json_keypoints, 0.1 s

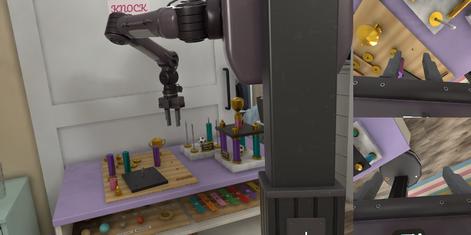R 407 -176 335, 0 0 -100, 0 -100 0, 110. L 464 369 178, 1 0 -100, -45 -89 0, 38. Base. Camera -740 181 459, 97 14 -21, 12 -99 -9
{"right": {"points": [406.9, -176.2, 455.4, 406.6, -111.3, 335.4, 406.5, -241.3, 335.4]}, "left": {"points": [463.2, 369.4, 298.1, 450.9, 342.9, 178.1, 477.0, 395.1, 178.1]}, "base": [0.0, 0.0, 0.000]}

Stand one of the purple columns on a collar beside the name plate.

{"right": {"points": [407.0, -176.0, 455.6, 406.7, -111.0, 335.6, 406.6, -241.0, 335.6]}, "left": {"points": [429.9, 404.6, 286.1, 417.0, 377.9, 166.2, 442.1, 430.5, 166.0]}, "base": [-0.1, 0.0, 0.000]}
